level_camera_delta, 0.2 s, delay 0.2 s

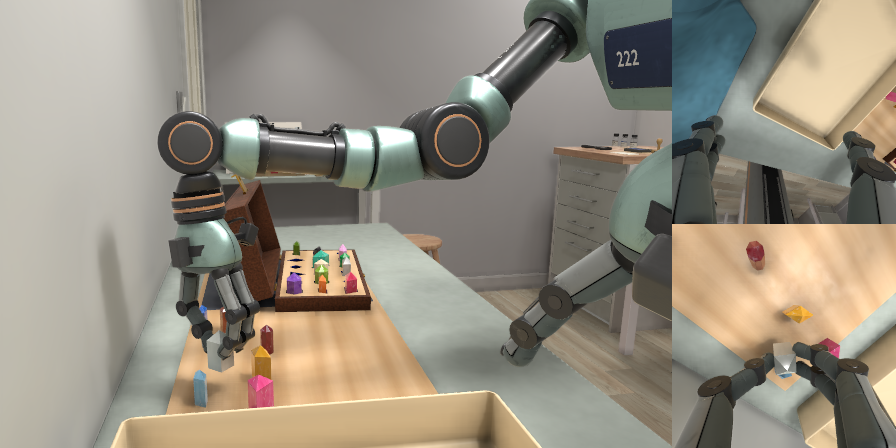R -140 275 605, 11 99 -7, 84 -14 -53, 18, tips 0 -17 146, 12 17 147, -12 18 146. L 161 159 254, -4 97 26, -64 -23 74, 126, tips 0 75 145, 12 -74 147, -12 -74 147. Base. Camera 348, 0 21 98, 100 0 0

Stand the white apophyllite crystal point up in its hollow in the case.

R507458540497511506485t500509496i500492497m500494498 L500500500500500500500 B500500500
